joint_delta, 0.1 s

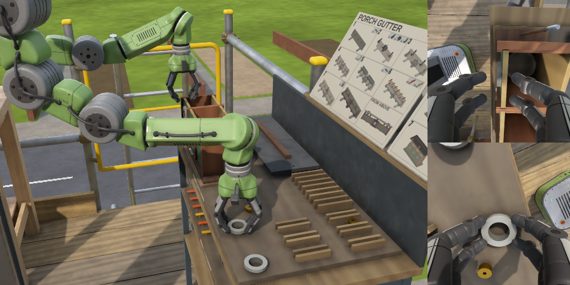R joints 31 2 47 42 144 111 -35, 476 -437 35, 0 0 -100, -84 54 0, 33, tips 18 -25 147, 18 25 147, -18 26 146, -18 -25 146. L joints -10 9 57 44 124 143 -59, 567 113 190, 0 0 -100, 98 -22 0, 34, tips 18 25 146, 18 -25 147, -18 -25 147, -18 24 146. Torso joints 843. Base. Camera 42 -1216 685, 39 82 -43, 90 -44 -2

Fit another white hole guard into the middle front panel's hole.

R500500500500500500500485t500505498i500492497m500492498r500507498 L500500500500500500500501t500500499i500500500m500500500r500500500 B500500500
